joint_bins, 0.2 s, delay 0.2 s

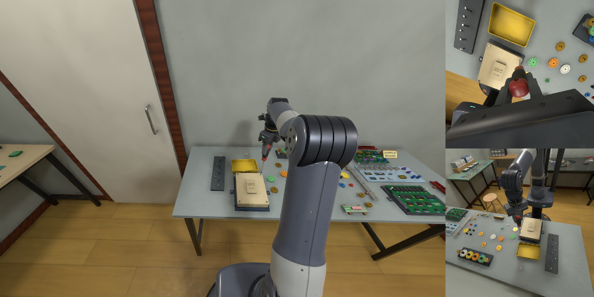R joints 6 36 62 0 81 -48, 581 -52 1033, 1 0 -100, 67 -75 1, 31. Torso joints 469. Base. Camera 27 155 1505, 77 1 -64, 2 -100 0

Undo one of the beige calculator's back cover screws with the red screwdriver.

129 128 129 129 127 217 51 128 128 128 128
